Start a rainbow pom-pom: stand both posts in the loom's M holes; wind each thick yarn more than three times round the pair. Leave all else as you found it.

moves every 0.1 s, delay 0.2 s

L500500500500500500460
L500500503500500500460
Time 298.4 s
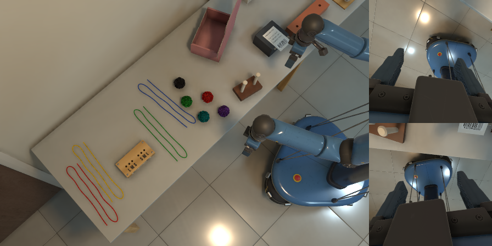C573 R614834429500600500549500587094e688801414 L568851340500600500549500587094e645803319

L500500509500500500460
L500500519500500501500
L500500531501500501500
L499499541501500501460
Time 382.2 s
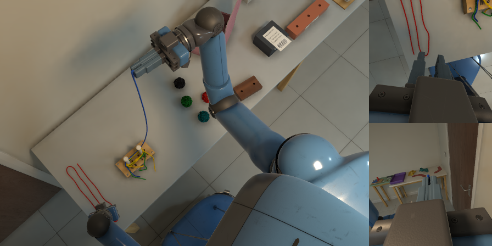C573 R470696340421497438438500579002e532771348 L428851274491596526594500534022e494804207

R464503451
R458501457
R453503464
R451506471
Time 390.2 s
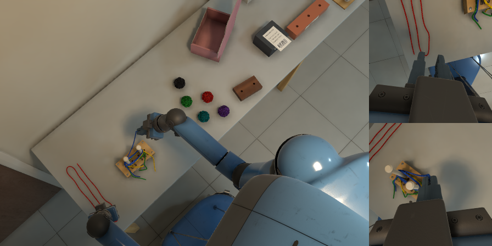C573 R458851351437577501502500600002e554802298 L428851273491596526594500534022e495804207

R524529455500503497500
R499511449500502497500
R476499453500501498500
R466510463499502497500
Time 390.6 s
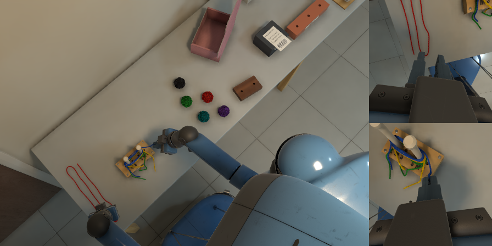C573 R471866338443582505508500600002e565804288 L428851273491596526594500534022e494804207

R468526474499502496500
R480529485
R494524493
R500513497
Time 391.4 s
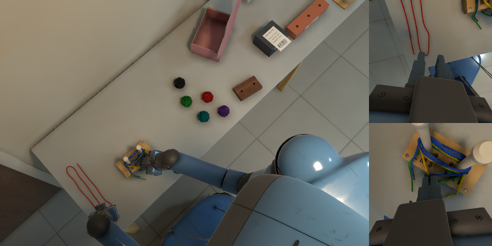C573 R457878322447584506510500599002e559804290 L428851273491596526594500534022e494804207

hold
R500500501
R500500501
hold
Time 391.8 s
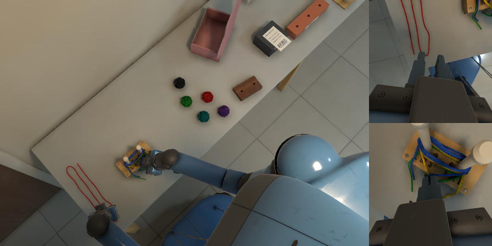C573 R457878322447585506510500599002e559804290 L428851273491596526594500534022e495804207

R500500500
hold
hold
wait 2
R500500500500500500520 L500500500500500500495
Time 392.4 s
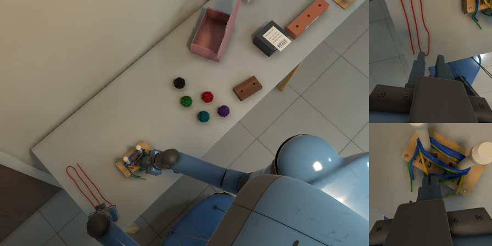C573 R457878322447585506510500599002e558804290 L428851273491596526594500534022e495804207

L498504498499499499500
L496509496497497498500
L493517493495494497500
R501499500 L490526491493491496500
R503495499 L487533488491489495500
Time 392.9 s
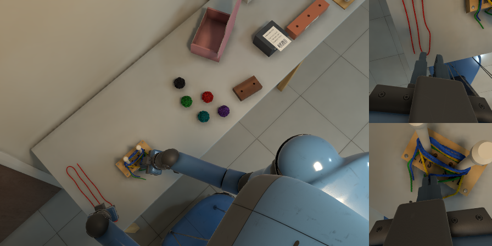C573 R457878322447585506510500599006e558803290 L427853272492597524593499536017e494804208

R505490498 L485535486490488495500
R509480496 L486532487490488496500
R515472495 L489527489492490496500
R523468500499502498500 L493519492495493497500
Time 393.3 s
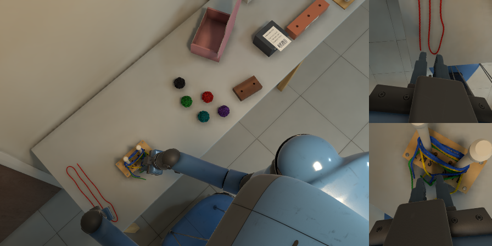C573 R458876322447585506510500599022e560804289 L422867267496599510586498551017e487804213

R531468507499503497500 L496511495497496498500
R537476518499505495500 L498505498
R540484527498508492500 L500501499499500500500
R541488530498508491500
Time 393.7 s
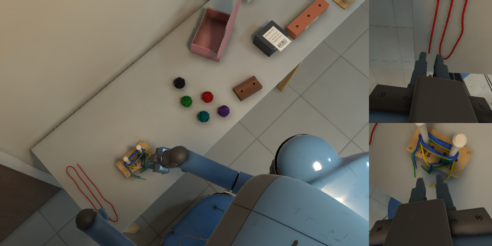C573 R468863322449586506513500599022e570804285 L418876264501600501580499561017e481803217

R540489531498508492500
R541489531498509492500
R541489530498508491500
R536490527499507492500
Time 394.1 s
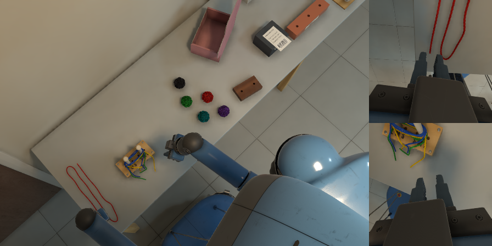C573 R486856334460591509524501597022e573804281 L418877264501600500580500561017e481803217

R530492523499506493500
R521494516499504495500
R513497510500503497500
R506499505
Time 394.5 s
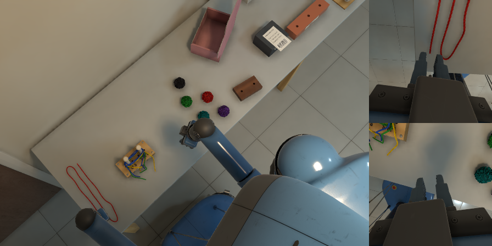C573 R502852346472595510535500594022e572804281 L418877264501600500580500561017e481803217

hold
R500499501
hold
hold
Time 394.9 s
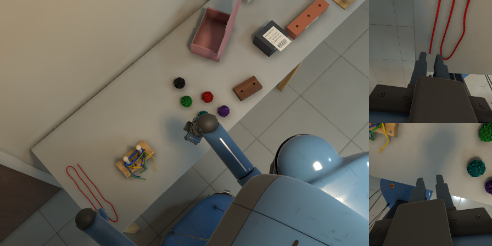C573 R505851349474596511537500593022e571804281 L418877264501600500580500561017e481803217

hold
L500504501500499500500
L500509501
L499516501500499500500
L499521502500498500500
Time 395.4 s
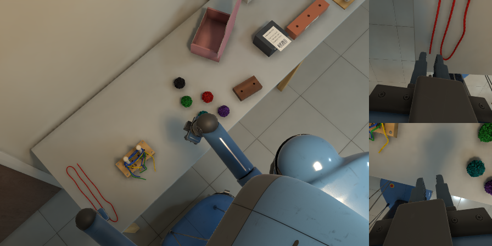C573 R505851349474596511537500593022e571804281 L418877264501600500579500561017e481803218

L499521502
L500518501500499500500
L500513500
L500509500
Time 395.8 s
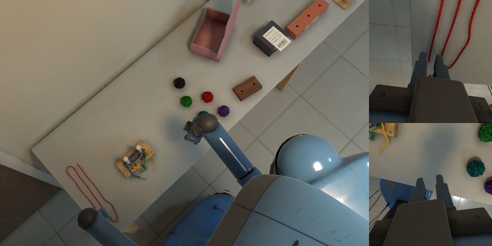C573 R505851349474596511537500593022e571804281 L417886264501600500578500563017e478803219

hold
hold
L501501499
hold
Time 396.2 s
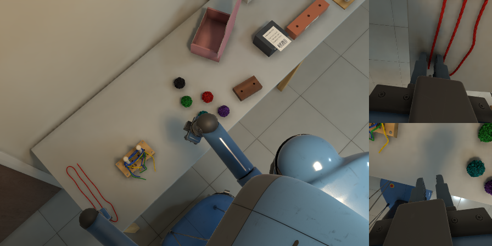C573 R505851349474596511537500593022e571804281 L417890265501600500577500563017e477803220

L501501499500500500483
hold
hold
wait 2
L500501500
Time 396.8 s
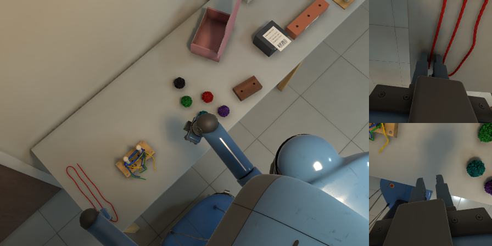C573 R505851349474596511537500593022e571804281 L417890264500600500577500563006e477803220

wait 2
L500492500501501501500
L500480500503503502500
L499465499507507505500
L500454499510510507500
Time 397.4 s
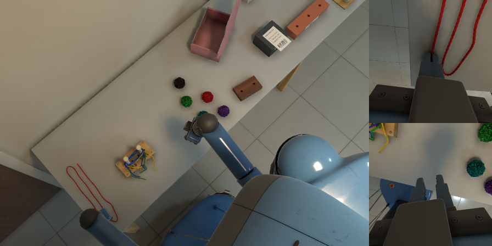C573 R505851349474596511537500593022e571804281 L417889264500600501578500563002e478803219

L501449500512511508500
L501447502513512508500
L500446504513512507500
L501445505514513506500
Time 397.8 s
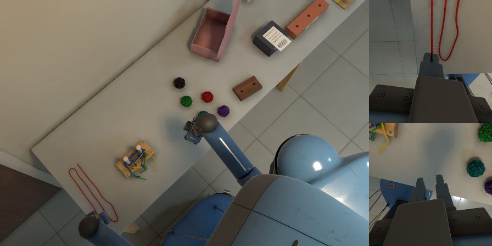C573 R505851349474596511537500593022e571804281 L417870264491598515586500552002e489804212

L502444507516514506500
L503443508517515506500
L504441508519515505500
L505440509521515505500
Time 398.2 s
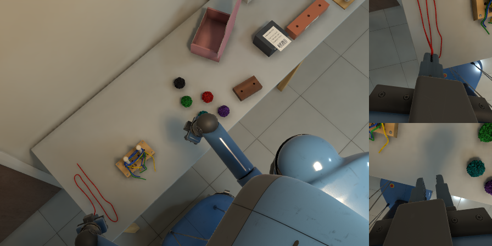C573 R505851349474596511537500593022e571804281 L418845267487591539594499534002e496804208

L506439509522515504500
L507439510522515502500
L507439509523514501500
L508437509523514500500
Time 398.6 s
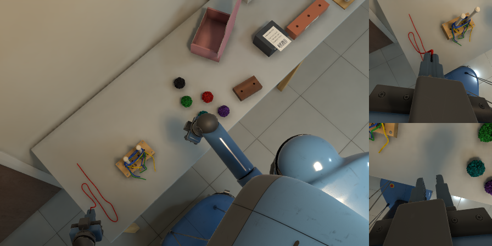C573 R505851349474596511537500593022e571804281 L421819270493574567599500511002e496804209

L510435508522515499500
L512434507521515497500
L513432506519515497500
L514432506516514497500
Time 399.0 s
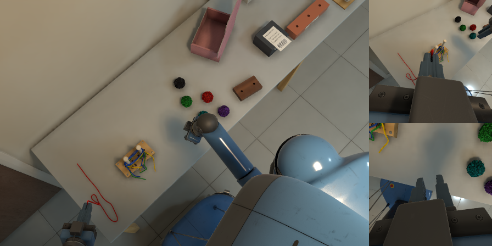C573 R505851349474596511537500593022e571804281 L425792274509548587599500490002e487804212

L515432505513513496500
L516432504511512496500
L516433502509511497500
L517433501507511497500
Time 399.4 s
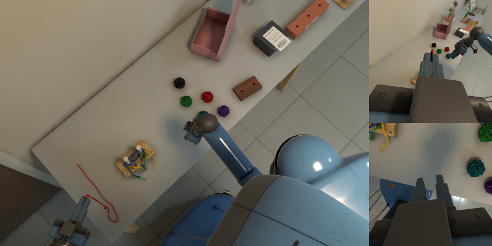C573 R505851349474596511537500593022e571804281 L431762276530526592595500469002e471802214

L518433501506511497500
L518433502506510497500
L519433502505508497500
L519434502504507497500
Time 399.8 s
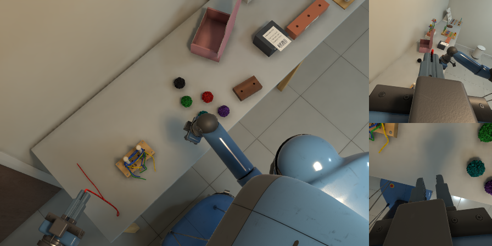C573 R505851349474596511537500593022e571804281 L438733277545515588589500454002e449794219

L519434504504506497500
L519434505504505497500
L519435507504504497500
L518435510503503497500
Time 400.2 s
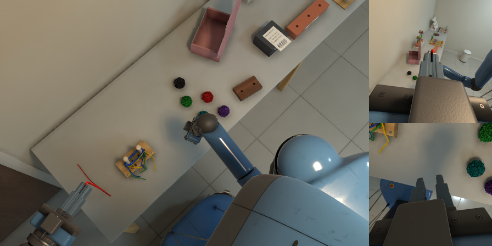C573 R505851349474596511537500593022e571804281 L447704278555508583583500445002e427778226

L517435515503503498500
L515437521503503498500
L511442531502503498500
L507449541
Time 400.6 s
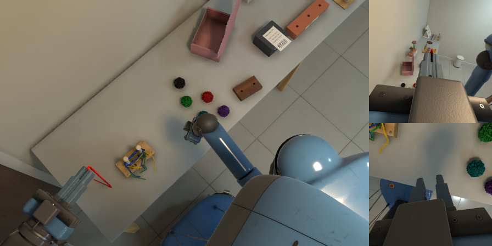C573 R505851349474596511537499593022e571804281 L454676283560503580580500440002e412754238

L501463551502501499500
L496476558502501498500
L497488561
L501497560501500499500
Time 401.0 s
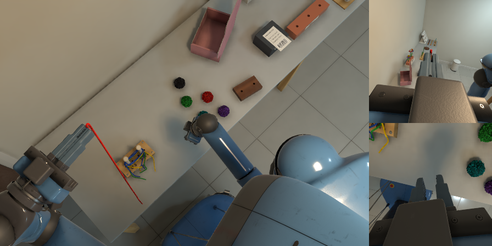C573 R505851349474596511537499593022e571804281 L458655300563500578578500437002e414734258

L504502557
L503507553
L494519546500500500500
L481531537
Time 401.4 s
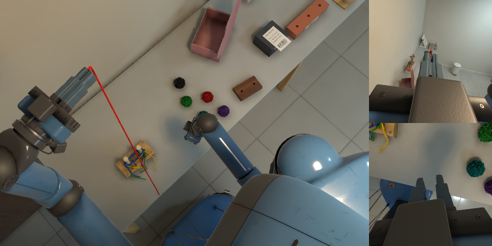C573 R505851349474596511537500593022e571804281 L458653326564498577577500436002e427733274

L469536517501500499500
L461534496
L455522479
L453510467500501500500
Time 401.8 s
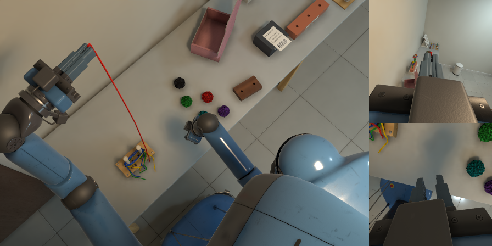C573 R506851349474596511537500593022e571804281 L451665341564498576576500436002e431741276

L458509461
L466515459
L479526458
L494535459
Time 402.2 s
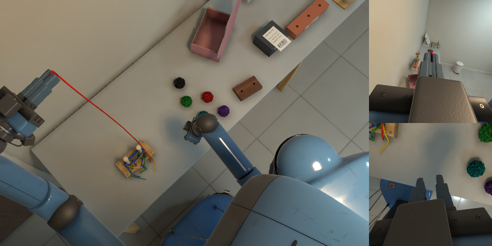C573 R505851349474596511537500593022e571804281 L431672329565497576576500435002e422746263

L514538466
L533536475500501500500
L548528489
R501500500 L557518504
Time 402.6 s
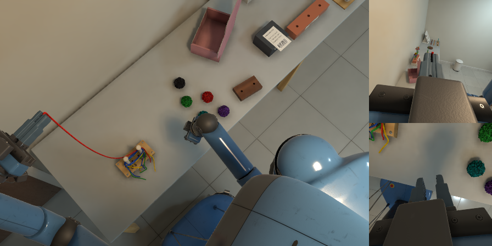C573 R505851349474596511537500593022e571804281 L427686311564497576577500436002e421760249

L559510517
L555506526
L549503534
L543500541
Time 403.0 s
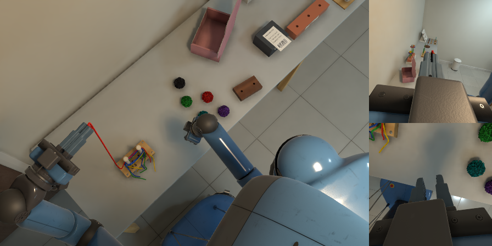C573 R505851349474596511537499593022e571804281 L450696311565497576576500435002e434773251

L537502546
L530505547
L519507538
L509507526
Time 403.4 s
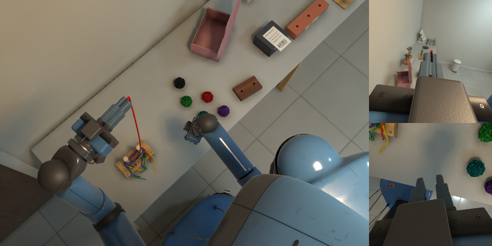C573 R505851349474596511537500593022e571804281 L470697329565497576576500435002e447774264

L502505513
L500502504
hold
L499499499
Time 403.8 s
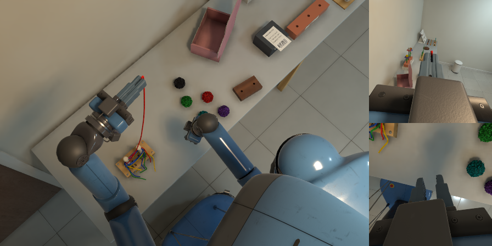C573 R506851349474596511537500593022e571804281 L476700341565497576576500435002e454774269

hold
L501502505
L501507515
L495516526
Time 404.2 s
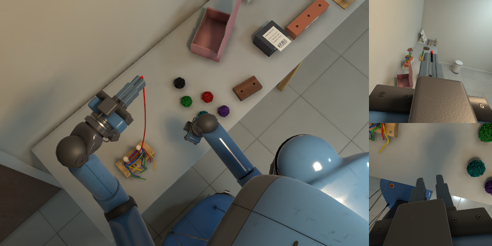C573 R505851349474596511537500593022e571804281 L475700341565497576576500435002e454774269

L485528534
L474535533
L462537525
L453532508
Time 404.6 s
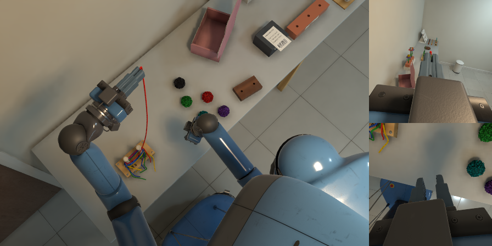C573 R506851349474596511537500593022e571804281 L473707351565497576576500435002e456775269

L447521488
L448511472
L452504461
L456501456499500500500
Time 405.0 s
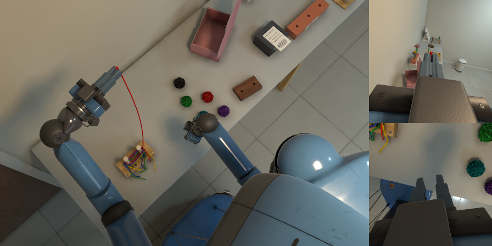C573 R505851349474596511537500593022e571804281 L453721356565497576576500435002e450776264

L458501454
L463505452
L470512449500500500500
L486523450
